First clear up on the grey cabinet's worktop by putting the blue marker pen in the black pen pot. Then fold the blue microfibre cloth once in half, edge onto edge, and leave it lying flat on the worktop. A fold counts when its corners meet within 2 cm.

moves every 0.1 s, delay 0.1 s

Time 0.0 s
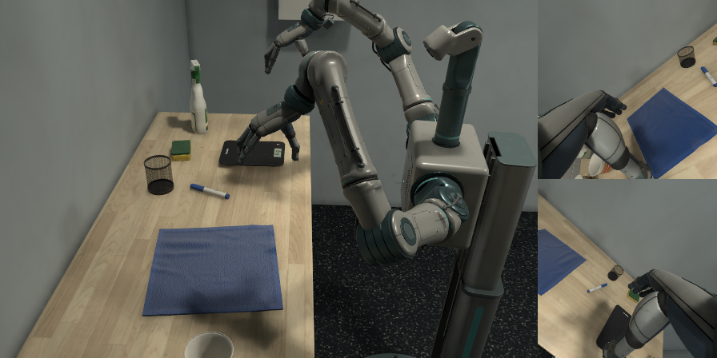C532 R512625588500600500400500500093t515490622i521603619m504605623r487605619l472601598e595622634 L499636485501600500600499501093t515510622i521397619m504395623r487394619l472398598e553648431

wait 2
Ri501500500r500493502l500498501
Ri502500500m501500500r500464501l501481507
Rm502500500r501442485l504457503
Rm502500500r503440464l509440482
Ri501500500r504462462l509452467
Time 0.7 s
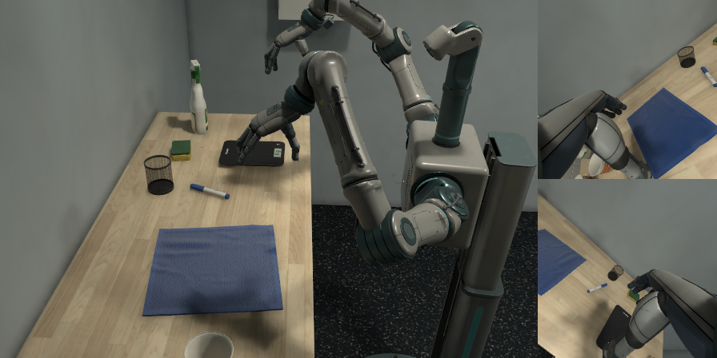C532 R512625588500600500400500500093t515490622i523603619m505605623r487557615l474570605e595622634 L499636485501600500600499500093t515510622i521397619m504395623r487394619l472398598e553648431

Rr503484473
Rr501496488l502495487
Rt500501500i500499500m500499500r500499495l502498494
R495505499500499500500t500512500i500490503m500488500r500500497
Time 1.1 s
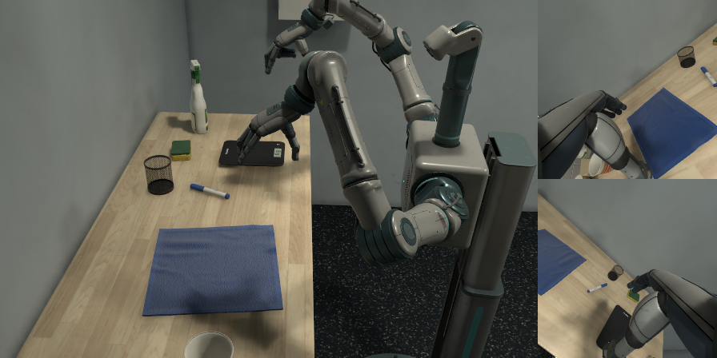C532 R512625588500600500400500500093t515490622i524603619m506605623r491532581l481534574e595622634 L499636485501600500600499500093t515510622i521397619m504395623r487394619l472398598e553648431

R487513499500497500500i500490503
R477522498500494500500t500511500m500489500
R469530497500492500500t500512500i500490502m500489500
R465534497500492500500t500511500i500488501m500488500
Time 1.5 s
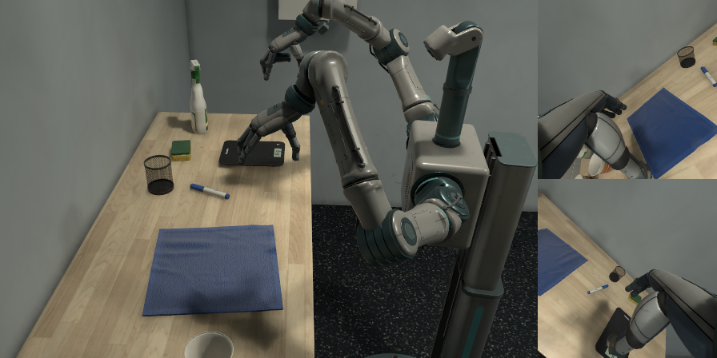C532 R505632587501600500400501494075t515503622i524593622m506592623r491532579l482532571e590625635 L499636485501600500600499500093t515510622i521397619m504395623r487394619l472398598e553648431

R464534497500492500500t500509500i500488501m500488500e477517501
R465534497500491501500t500506500i500490500m500489500e476518500
R465535496500491501500t500505500i500493500m500495500e477518499
R465534496499491501500t500505500i500499500m500496500
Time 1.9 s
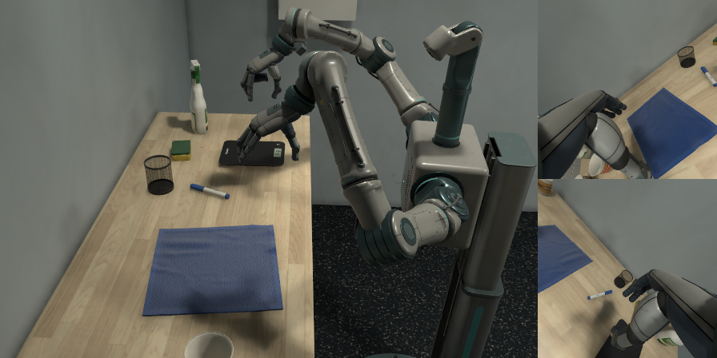C532 R490647586501600500402501481049t515514622i524579623m506577623r491532579l482532571e580632634 L499636485501600500600499500093t515510622i521397619m504395623r487394619l472398598e553648431

R464534497499491501500i500497500m500499500
R464534497500491501500t500502499i500495499m500495499r500499498l501500499
R465534496500492500500t500501500i500498500m500499500r500500499l500501500
R465534496500492500500t500501500i500498500m500499500r500500499
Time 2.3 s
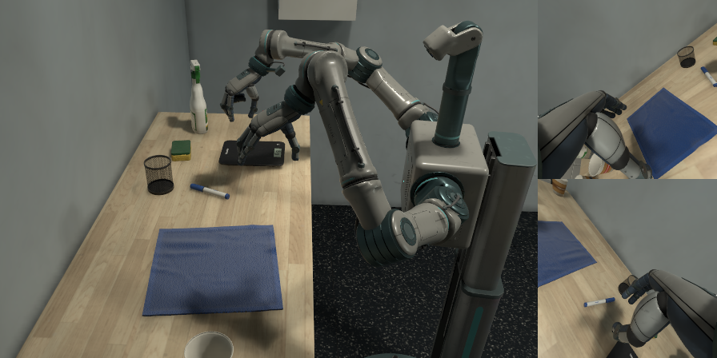C532 R474662584501600500405501468040t515518622i524574623m506574623r491531578l482532570e570639630 L499636485501600500600499500093t515510622i521397619m504395623r487394619l472398598e553648431

R464534497500491501500t501510498i499496500m500496499r500499497l501500498e474522485
R465533497500491501500t500501500i500501500m500501500r500499500l501500501e474524482
R465534497500492501500e474522477
R466535496500492501500t499496501r500500501e475523473
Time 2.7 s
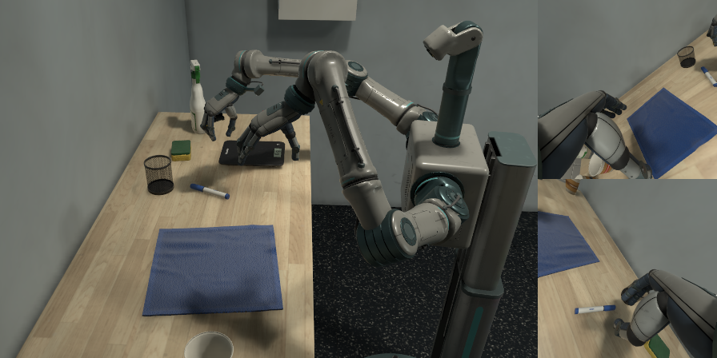C532 R459677583501600500410501456035t516523621i523573623m506573622r491531578l482532570e558648622 L499636486501600500600499500093t515510622i521397619m504395623r487394619l472398598e553648431

R468537496500492501500
R472540497500493501500
R475542498500494501500
R481541499500496501500
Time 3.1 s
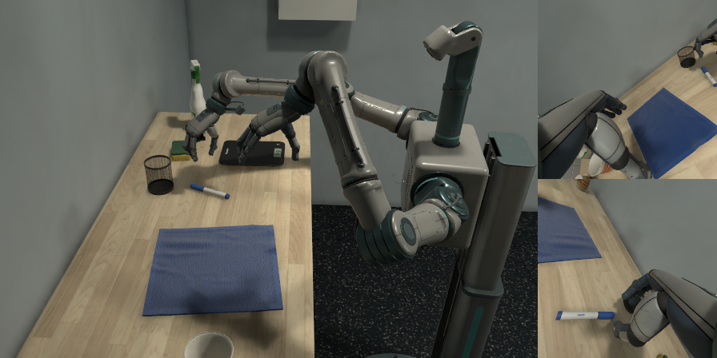C532 R447693581501600500416500446040t515520622i524575623m506575623r491531579l482532571e548659607 L498636485501600500600499501093t515510622i521397619m504395623r487394619l472398598e553648431

R489537499500498501500
R495529500
R498522500
R499514500
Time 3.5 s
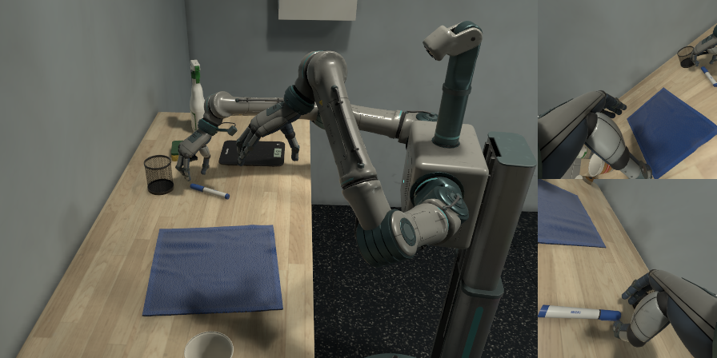C532 R442708581500600500418500443040t515520622i524575623m506575623r491531579l482532571e546665603 L498636485501600500600499500093t515510622i521397619m504395623r487394619l472398598e553648431

R500506500
hold
hold
hold
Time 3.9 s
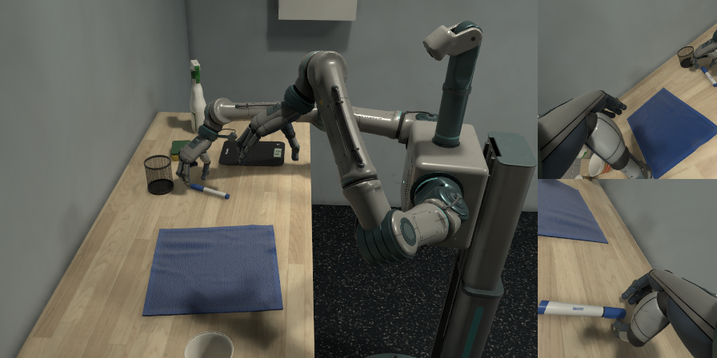C532 R442711581500600500417500443040t515520622i524575623m506575623r491531579l482532571e546666604 L499636485501600500600499500093t515510622i521397619m504395623r487394619l472398598e553648431

R500501500
R501504499
R502506499
R502505499
R502505499
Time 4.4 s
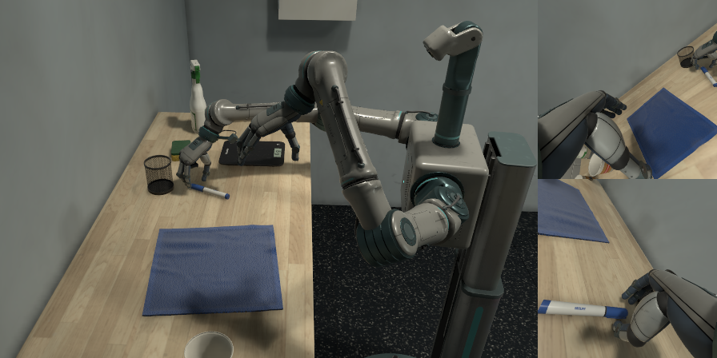C532 R443712580500600500417500444040t515520622i524575623m506575623r491531579l482532571e547666606 L499636485501600500600499500093t515510622i521397619m504395623r487394619l472398598e553648431

R502505499
R502506499
R501506500
R500506500
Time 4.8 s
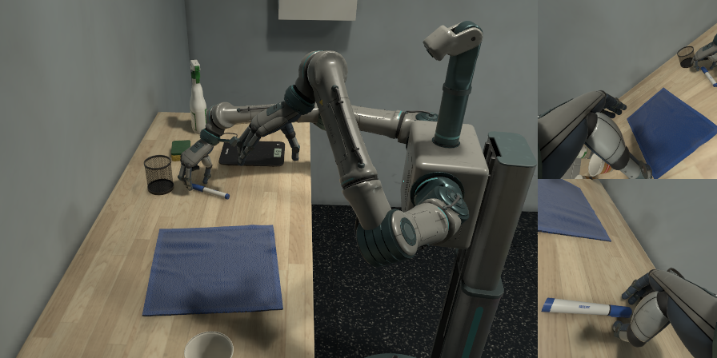C532 R444715580500600500417500444040t515520622i524575623m506575623r491531579l482532571e548667608 L499636485501600500600499500093t515510622i521397619m504395623r487394619l472398598e553648431

R499505500
R500505499
R500506500
R500506500
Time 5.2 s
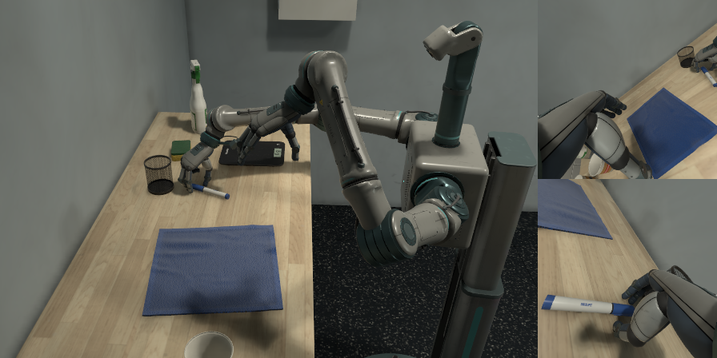C532 R444717580500600500418500443040t515520622i524575623m506575623r491531579l482532571e547668608 L499636485501600500600499500093t515510622i521397619m504395623r487394619l472398598e553648431

R500500500
hold
hold
hold
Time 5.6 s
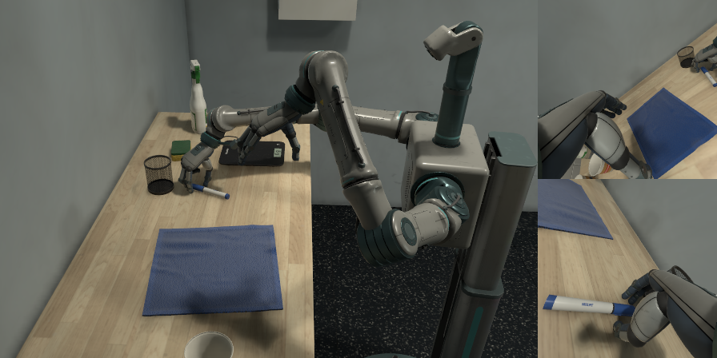C532 R444717580500600500417500443040t515520622i524575623m506575623r491531579l482532571e547668608 L498636485501600500600499500093t515510622i521397619m504395623r487394619l472398598e553648431

hold
hold
Rt500506500i500493500m500495500
hold
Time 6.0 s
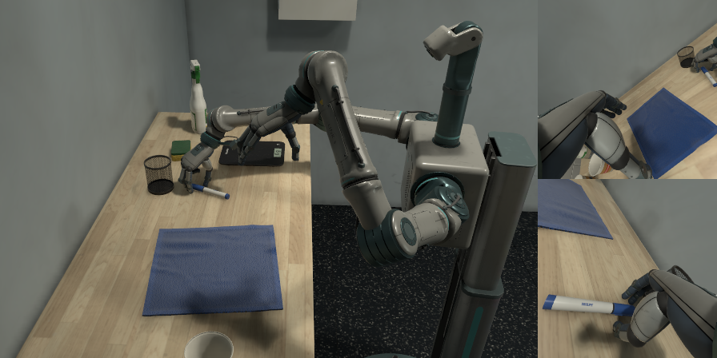C532 R444717580500600500418500443038t515521622i524574623m506574623r491531579l482532571e547668608 L499636485501600500600499500093t515510622i521397619m504395623r487394619l472398598e553648431

Rt500506500i500493500m500495500
Rt500505500i500493500m500495500
Rt500504500i500493500m500495500
Rt500505500i500493499m500495500
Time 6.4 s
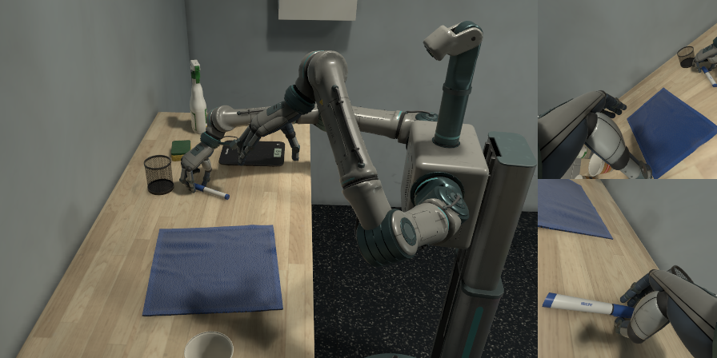C532 R444717580500600500417500443023t515527622i524564623m506567623r491531579l482532571e547668608 L499636485501600500600499500093t515510622i521397619m504395623r487394619l472398598e553648431

Rt500505500i500495499m500495500
Rt500505500i500495499m500495500
Rt500502499i500501500m500499499
Rt501511496i499497499m500496498r500500498l500500499
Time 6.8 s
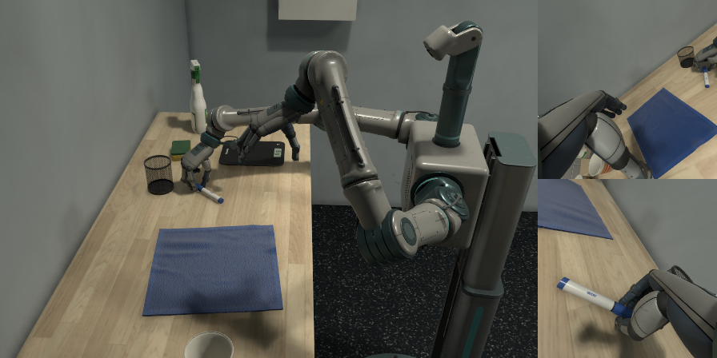C532 R444716580500600500417500444018t515529623i524560622m506564623r491531579l482532571e547668608 L499636485501600500600499500093t515510622i521397619m504395623r487394619l472398598e553648431

Rt502520492i498492498m500492496r500499496l501499497
Rt503524490i498488497m500488495r500499496l502499496
Rt502521492i498487496r500499496l502499496
Ri498487496m499488495r500499496l502500496
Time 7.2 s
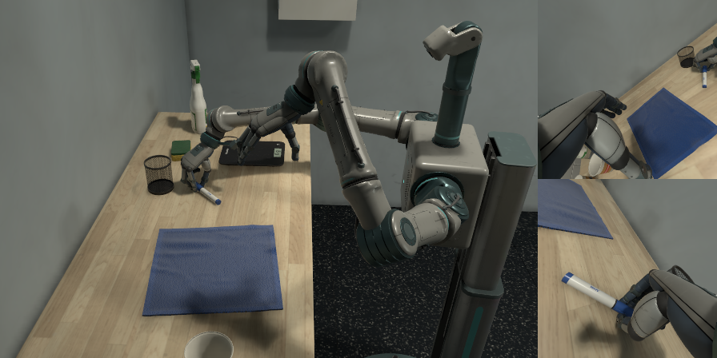C532 R444717580500600500418500443012t515533621i524560622m507562622r492530575l483531566e547668608 L499636485501600500600499500093t515510622i521397619m504395623r487394619l472398598e553648431

Rt502520492r500499496l501499496
Rr500499496l501499496
Rm499490496r500499496l501499496
R500494500r500499496
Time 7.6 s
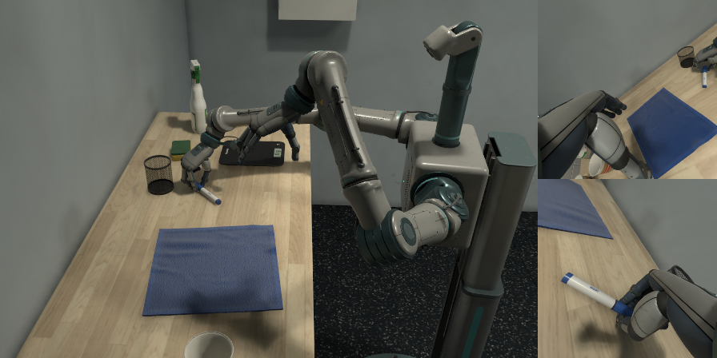C532 R444717580500600500418500443012t515533621i524559622m506561622r492529571l484530561e547668608 L499636485501600500600499500093t515510622i521397619m504395623r487394619l472398598e553648431

R500484500501499501500r500499496
R498473500503498504500r500499496l500501499
R495467499506496508500
R494466499509494512500
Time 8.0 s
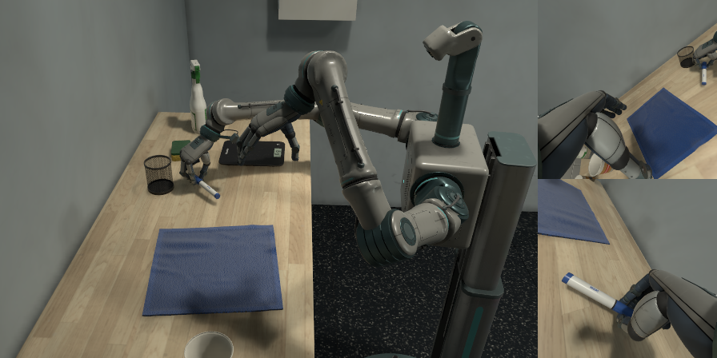C532 R442707580494600504419497441012t515533621i524559622m506561622r492528567l484530558e548663608 L499636485501600500600499500093t515510622i521397619m504395623r487394619l472398598e553648431

R493467499509493514500r500500497l500501499
R493469499509493514500
R493470499509493514500
R492470499510494514500e505491506
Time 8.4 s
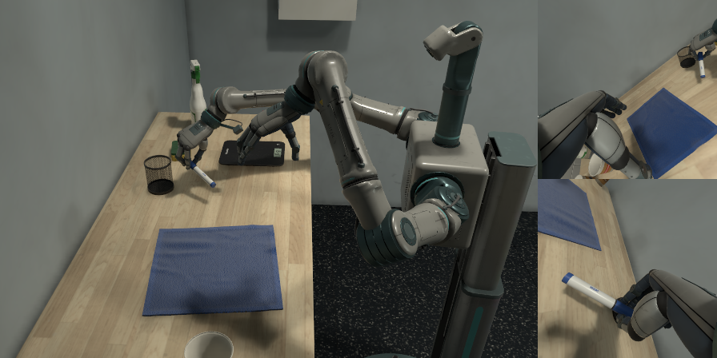C532 R438693580472595516428490432012t515533621i524559622m506561622r492528565l483531557e551656612 L499636485501600500600499500093t515510622i521397619m504395623r487394619l472398598e553648431

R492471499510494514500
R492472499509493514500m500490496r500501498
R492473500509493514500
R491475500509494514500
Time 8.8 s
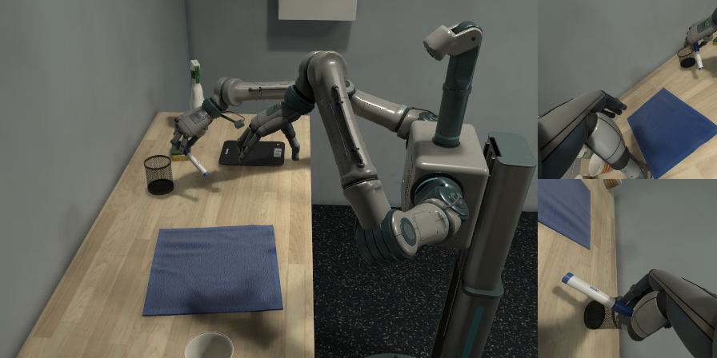C532 R434680580451583525437486423012t515533621i524559622m506561622r492528564l483531557e552653614 L499636485501600500600499500093t515510622i521397619m504395623r487394619l472398598e553648431

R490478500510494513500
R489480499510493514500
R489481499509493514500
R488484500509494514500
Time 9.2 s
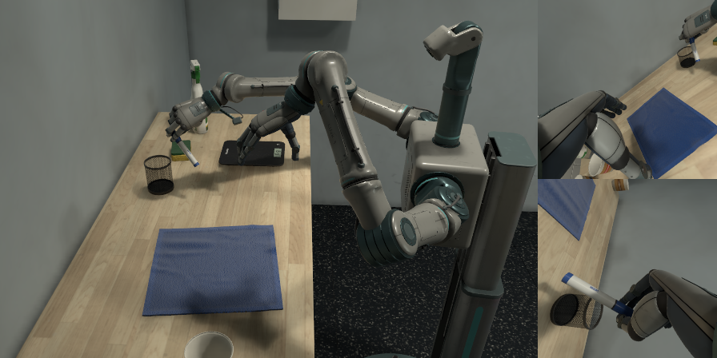C532 R429670580433568530448486416012t515533621i524559622m506561622r492529564l483531557e553651614 L499636485501600500600499500093t515510622i521397619m504395623r487394619l472398598e553648431

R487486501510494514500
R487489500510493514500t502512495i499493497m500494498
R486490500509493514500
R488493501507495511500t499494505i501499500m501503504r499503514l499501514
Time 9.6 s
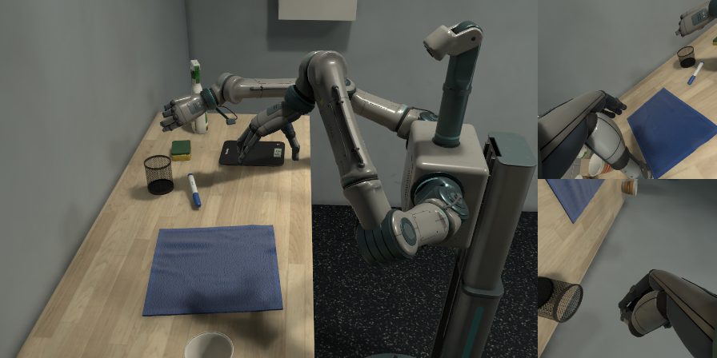C532 R422664580418548531460489409000t516546617i524553620m506552619r492529564l483531557e552654613 L499636485501600500600499500093t515510622i521397619m504395623r487394619l472398598e553648431

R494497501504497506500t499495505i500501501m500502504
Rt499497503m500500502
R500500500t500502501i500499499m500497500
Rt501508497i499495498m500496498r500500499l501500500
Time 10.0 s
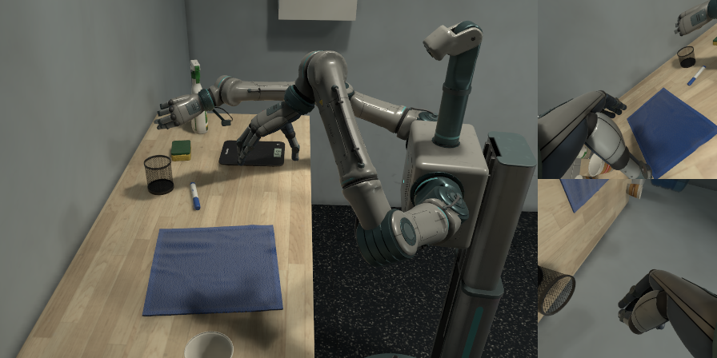C532 R421663580414542530463490408000t515542622i524553621m506553623r491532578l482532570e551655612 L499636485501600500600499500093t515510622i521397619m504395623r487394619l472398598e553648431

Rt502516493i498491497m499493496r500499496l501500497
R500501500499501499500t502516492r500499497
R502505500497503497500t501504497i500501500m500503499l501500499
R504509499495505495500t500485501i502515503m501516502r500500501l500500502
